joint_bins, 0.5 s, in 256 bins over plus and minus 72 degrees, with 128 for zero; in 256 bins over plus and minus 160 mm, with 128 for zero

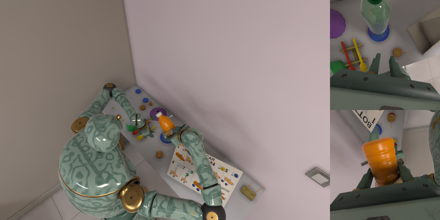R joints 117 60 -81 121 143 -75 -7, 405 -119 412, 15 67 -72, -98 2 -19, 64. L joints 100 36 -100 133 90 -90 -81, 403 81 177, 35 -17 -92, -49 -87 -2, 26. Torso joints 323. Base. Camera 15 -481 1230, 44 48 -76, 74 -68 0

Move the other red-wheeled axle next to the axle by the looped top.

128 128 128 128 128 128 128 143 120 111 127 123 117 131 125 60 128 128 128 128
